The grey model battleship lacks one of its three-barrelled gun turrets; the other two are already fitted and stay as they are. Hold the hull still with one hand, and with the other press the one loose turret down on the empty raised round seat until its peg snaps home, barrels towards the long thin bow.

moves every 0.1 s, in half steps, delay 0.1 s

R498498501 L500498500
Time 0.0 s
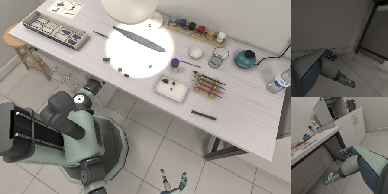C565 R531694250510533594598510486081t513490603i518589604m503590605r489590602e463722182 L506818407568543440431508428081t513510603i518411604m503411605r489410602e432743417

L497500499
L489504501501502502500
L472510504502504504500
L454514504503504505500e468500513
L437518505504506507500e455502517
L420522502505510509500e444502519
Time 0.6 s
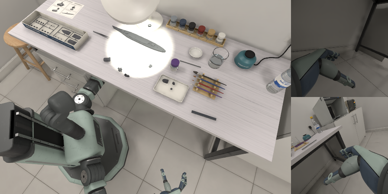C565 R531693250510533594598510486081t513490603i518589604m503590605r489590602e463722182 L499820407565546439429507430081t513510603i518411604m503411605r489410602e427743419

L500498500500500500500
R498498501
hold
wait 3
L503498501
L513498495499498498500
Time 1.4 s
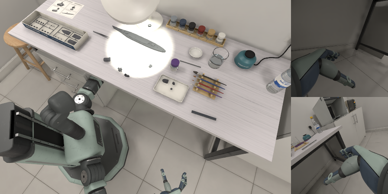C565 R531694250510533594598510486081t513490603i518589604m503590605r489590602e463722182 L498821407564547439429506430081t513510603i518411604m503411605r489410602e427743419

L529498487496496497500
L545500474495496498500e539506484
R500500500 L561498461492494498500e550506475
L574494447489494497500e560508468
L584494432487492493500e565512460
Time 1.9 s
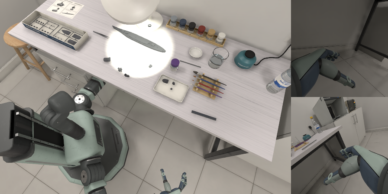C565 R531693250510533594598510486081t513490603i518589604m503590605r489590602e463721182 L509821400567542439432504427081t513510603i518411604m503411605r489410602e437745414

L590492418485490492500e573516450
L592486401481488490500e574514440
L591480383478488489500e578516426
L583482367475488486500e574518417
R497498499 L572474355470488487500e568520411
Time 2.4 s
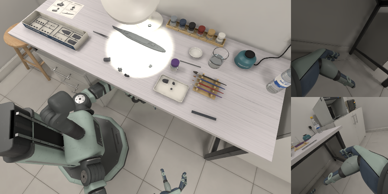C565 R531694250510533594598510486081t513490603i518589604m503590605r489590602e463722182 L533817374576526440439496421081t513510603i518411604m503410605r489410602e457749397

L557472344467486486500e560518404
L543464339466486484500e553516396
L526462336464488483500e544518392
L509460343462488484500e535514392
L495458351463488486500e523512399
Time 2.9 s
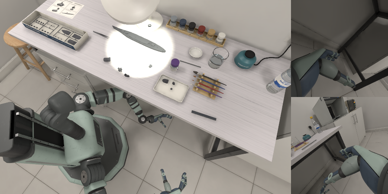C565 R531694250510533594598510486081t513490603i518589604m503590605r489590602e463722182 L546808332584497446446478418081t513510603i518411604m503410605r489410602e470753369

L481460363466490487500e514510404
L473460378466492487500e508508409
L468464394469492489500e503504421
L469468412475492491500
L469474430478494493500
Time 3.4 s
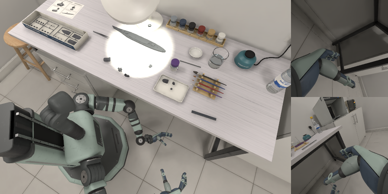C565 R531694250510533594598510486081t513490603i518589604m503590605r489590602e463722182 L540798302587474457450461423081t513510603i518411604m503410605r489410602e472755350

L475480450484496495500
L484486470491498496500
L491494487
L496498497498500501500
hold
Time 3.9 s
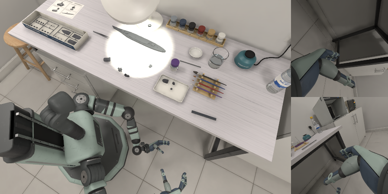C565 R531694250510533594598510486081t513490603i518589604m503590605r489590602e463722182 L535793290587466464451453426081t513510603i518411604m503410605r489410602e471756340

L501498502500500500500
hold
R498494501 L498494501
R498482501e500486500 L498484501e500482500
R498468501e499470498 L500468500e500468500
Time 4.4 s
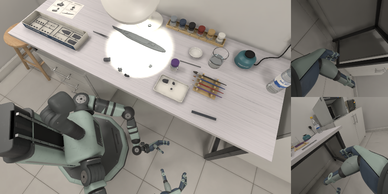C565 R531692250510532594598510486081t513490603i518589604m503590605r489590602e464720182 L535792290587466464451453426081t513510603i518411604m503410605r489410602e471754341

R496456502e499458498 L500454500e500458500
R498446501e504452503 L498448501e501452502
R498444501e504448503 L498444501e502450504
R498452501e501454502 L498450501e501456502
R498456501e500460500 L498456501e500462500
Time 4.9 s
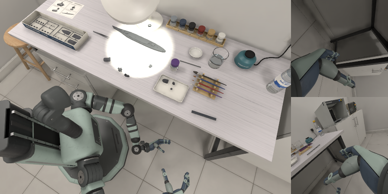C565 R531679250510533594598510486081t513490603i518589604m503590605r489590602e464708183 L535779290587466464451453426081t513510603i518411604m503410605r489410602e472741341

R498460501e500462500 L500460500e499462498
R498456501e500458500 L500456500e500458500
R498456501e500458500 L498456501e500458500
R496454502e500458500 L498456501e500460500
R498460501e499460498 L498458501e499462498
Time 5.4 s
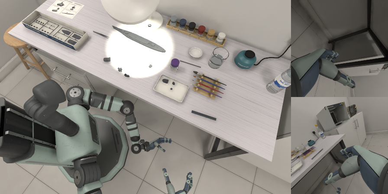C565 R531669250510533594598510486081t513490603i518589604m503590605r489590602e464699183 L535769290587466464451453426081t513510603i518411604m503410605r489410602e472732341

R498466501e495466496 L498466501e495468496
R498482501e495480496 L498482501e495482496
hold
R498498501
hold
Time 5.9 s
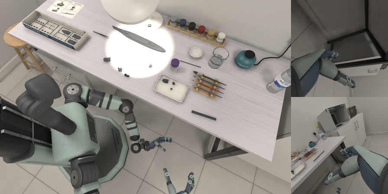C565 R531664250510533594598510486081t513490603i518589604m503590605r489590602e463692182 L535763290587466464451453426081t513510603i518411604m503410605r489410602e471725340

hold
hold
hold
Le494518494
Le489530492
Le486536491
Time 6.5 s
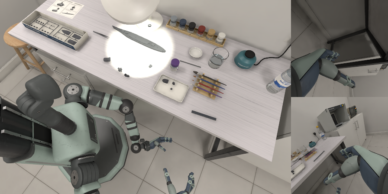C565 R531664250510533594598510486081t513490603i518589604m503590605r489590602e464692182 L535763290587466464451453426081t513510603i518411604m503410605r489410602e470728340

Le484538491
L497500499e482540492
Le478544493
Le475548495
Le472550499
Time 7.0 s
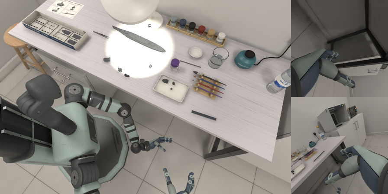C565 R531664250510533594598510486081t513490603i518589604m503590605r489590602e464692182 L535763290587466464451453426081t513510603i518411604m503410605r489410602e465739338

Le469550501
Le467548502
Le473536501
hold
L498498501
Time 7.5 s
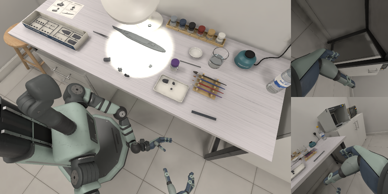C565 R531664250510533594598510486081t513490603i518589604m503590605r489590602e464692182 L535763290587466464451453426081t513510603i518411604m503410605r489410602e459748338

hold
hold
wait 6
Le514478501
Le528460501
Le530454500
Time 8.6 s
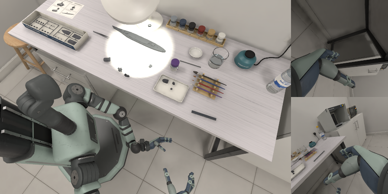C565 R531663250510533594598510486081t513490603i518589604m503590605r489590602e464692182 L535763290587466464451453426081t513510603i518411604m503410605r489410602e462744338

L500498500e527456499
Le524456503
Le523458506
Le520460507
L498496501e516464509
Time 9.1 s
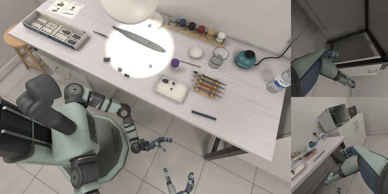C565 R531664250510533594598510486081t513490603i518589604m503590605r489590602e464692182 L535763290587466464451453426081t513510603i518411604m503410605r489410602e468733338

Le514468509
Le512472509
Le509476509
L497506499
L493524499
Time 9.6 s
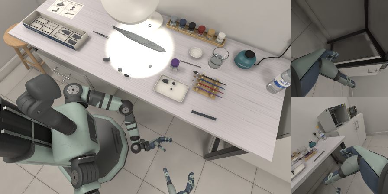C565 R531664250510533594598510486081t513490603i518589604m503590605r489590602e463692182 L535763290587466464451453426081t513510603i518411604m503410605r489410602e471726340

R498498501 L487538498
L485542497
L489534497
L495518498
hold
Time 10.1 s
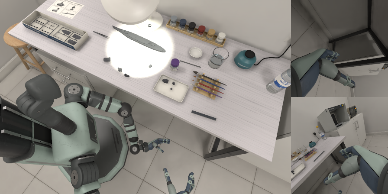C565 R531664250510533594598510486081t513490603i518589604m503590605r489590602e464692182 L533772289587466464451453426081t513510603i518411604m503410605r489410602e468732337

L498498501
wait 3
L498496501
hold
L499498503
hold
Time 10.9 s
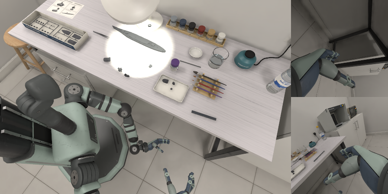C565 R531663250510533594598510486081t513490603i518589604m503590605r489590602e464691182 L532772289587466464451453426081t513510603i518411604m503410605r489410602e468732337

L498498501
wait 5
L498500501
L495508496503500505500
L485522485509502513500
L474538473515504524500
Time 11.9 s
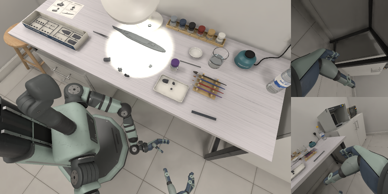C565 R531663250510533594598510486081t513490603i518589604m503590605r489590602e464691182 L531775288588471463453453425081t513510603i518411604m503410605r489410602e468733337

L463552461520506533500
L453562450524510541500
L443568440527516547500
L434566431529526550500
L425558424528534553500
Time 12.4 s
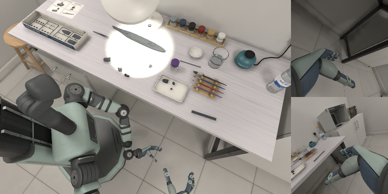C565 R531663250510533594598510486081t513490603i518589604m503590605r489590602e464691182 L518793273585515450461455420081t513510603i518411604m503410605r489410602e462744339

L422546426524540553500e469548514
L421532429519546549500e465550514
L426518438516552543500
L433508447510554535500
L442498461506552528500
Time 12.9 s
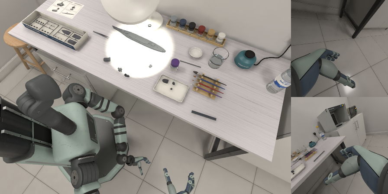C565 R531663250510533594598510486081t513490603i518589604m503590605r489590602e464692182 L497802255543554427448449431081t513510603i518411604m503410605r489410602e452757343

L451490472502550521500e454542511
L460488485499544514500e454538511
L469488494498536508500e460530510
L477490499498530505500e470522507
L484494504497522504500e478516505
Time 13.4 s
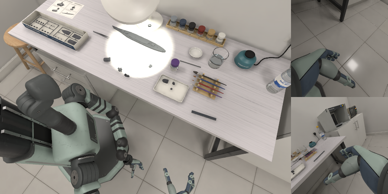C565 R531663250510533594598510486081t513490603i518589604m503590605r489590602e464692182 L486799250507557418432442454081t513510603i518411604m503410605r489410602e442766345

L490496503498514501500e484510504
hold
L498498501
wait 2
L500498500
R498496501 L500496500
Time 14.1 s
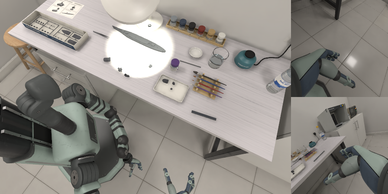C565 R531664250510533594598510486081t513490603i518589604m503590605r489590602e464692182 L484799251501557418430442459081t513510603i518411604m503410605r489410602e440767346

R498490501e497492499 L500490500e502492499
R496482502e497484499 L498484501e500484500
R496474502e499478498 L498476501e500474500
R498470501e500472500 L498470501e500468500
R498462501e499464498 L500462500e502462499
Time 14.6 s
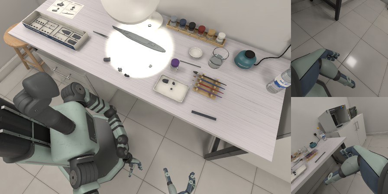C565 R531659250510533594598510486081t513490603i518589604m503590605r489590602e464687182 L484794251501557418430442459081t513510603i518411604m503410605r489410602e440762346

R498456501e500460500 L500456500e501460497
R498450501e503456501 L500450500e498460496
R498448501e504454503 L498448501e498460496
R496450502e501454502 L498450501e499460498
R496456502e500458500 L500456500e499460498
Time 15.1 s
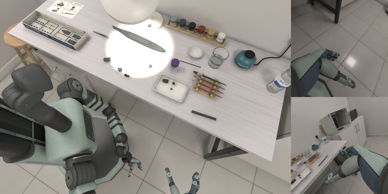C565 R531646250510533594598510486081t513490603i518589604m503590605r489590602e464674183 L484781251501557418430442459081t513510603i518411604m503410605r489410602e439751346

R498458501e500462500 L500460500e500458500
R498458501e500460500 L498458501e500456500
R498458501e499458498 L498456501e500456500
R496456502e499458498 L498456501e502456499
R498454501e500458500 L498456501e502458499
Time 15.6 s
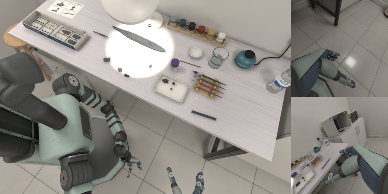C565 R531635250510533594598510486081t513490603i518589604m503590605r489590602e464663183 L484770251501557418430442459081t513510603i518411604m503410605r489410602e439740346

R498456501e500460500 L500456500e501458497
R498458501e499460498 L500458500e500458500
R496456502e499460498 L498458501e500458500
R496456502e500460500 L498458501e500458500
R496458502e499460498 L500458500e502458499
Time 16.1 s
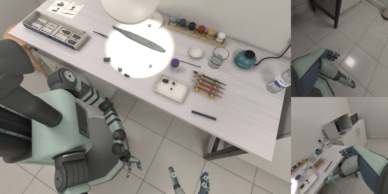C565 R531623250510532594598510486081t513490603i518589604m503590605r489590602e464652183 L484759251501557418430442459081t513510603i518411604m503410605r489410602e439729346

R498456501e500458500 L498456501e501458497
R497456499e500460500 L498456501e499458498
R498458501e500460500 L498456501e500456500
R498456501e500458500 L498456501e502456499
R496454502e500458500 L500456500e502458499
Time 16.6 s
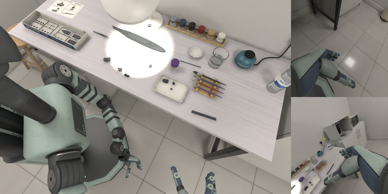C565 R531612250510533594598510486081t513490603i518589604m503590605r489590602e464641183 L484747251501557418430442459081t513510603i518411604m503410605r489410602e439717346

R496458502e499460498 L500458500e501458497
R496458502e500460500 L498458501e499458498
R498454501e500458500 L498456501e499458498
R496456502e500458500 L498458501e502458499
R496456502e500460500 L498458501e502458499
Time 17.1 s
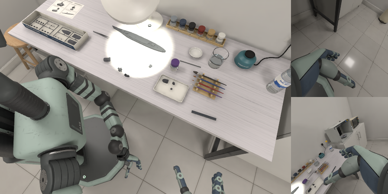C565 R531602250510533594598510486081t513490603i518589604m503590605r489590602e464632183 L485737251501557418430442459081t513510603i518411604m503410605r489410602e439708346

R498458501e500460500 L498456501e500458500
R498456501e499458498 L498456501e500458500
R496458502e497460499 L498458501e502458499
R496458502e500460500 L498458501e502460499
R496460502e500462500 L498460501e499460498
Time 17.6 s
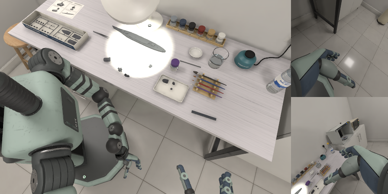C565 R531590250510533594598510486081t513490603i518589604m503590605r489590602e464618183 L484725251501557418430442459081t513510603i518411604m503410605r489410602e439695346

R496458502e500460500 L498458501e499458498
R496454502e500458500 L498456501e501456497
R498454501e500458500 L498456501e502456499
R498458501e499460498 L500458500e502456499
R496464502e496464497 L498464501e503456501
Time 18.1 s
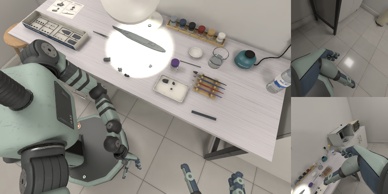C565 R531579250510533594598510486081t513490603i518589604m503590605r489590602e464607183 L485714251501557418430442459081t513510603i518411604m503410605r489410602e439684346

R496470502e495468496 L498470501e504458503
R496476502e496476497 L498476501e503468501
R496482502e499484498 L498484501e500482500
L498492501e499494498
hold
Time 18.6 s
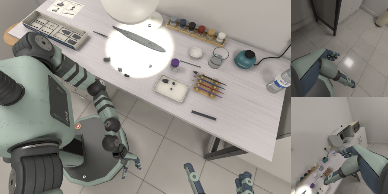C565 R531574250510533594598510486081t513490603i518589604m503590605r489590602e463601182 L484709251501557418430442459081t513510603i518411604m503410605r489410602e440677346

hold
L498496501
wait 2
Lm500502500
Li498500500m500517498r500511501
Li496500500m500540486r500539494
Li496500500m501548466r501552474
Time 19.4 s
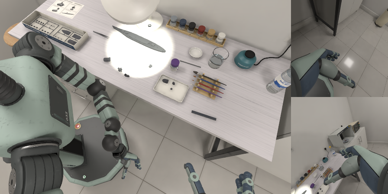C565 R531574250510533594598510486081t513490603i518589604m503590605r489590602e463601182 L484709251501557418430442459081t513510603i517411604m503420605r489416603e440677346

Li497500500m502535461r502543458
Lm502515470r502521460
hold
hold
Lr500500497
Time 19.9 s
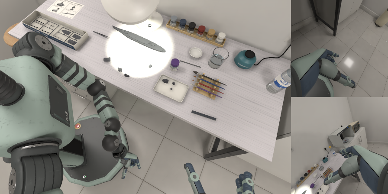C565 R531573250510533594598510486081t513490603i518589604m503590605r489590602e463601182 L484709251501557418430442459061t513511603i513411604m505463563r492466558e440677346

Rt508504502i500503499m500501500 Lr500500498
Rt534525500i501510495m500509498r500504499
Rt550551488i503523486m500518496r499513495
Rt542572471i504527480m500533485r497520490
Rt507576460r497522486
